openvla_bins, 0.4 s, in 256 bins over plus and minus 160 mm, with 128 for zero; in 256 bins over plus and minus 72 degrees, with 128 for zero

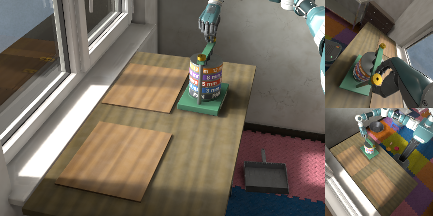R 211 -301 1952, 0 84 54, -45 48 -75, 31, tips 15 20 124, 24 67 126, 6 66 126, -10 40 66, -21 40 59. Base. Camera 1052, 0 -84 -54

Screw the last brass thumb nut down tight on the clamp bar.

128 127 129 128 192 168 31 130 146 122 126 117 125 127 119 124 128 128 125 128 128 125 128 128 128
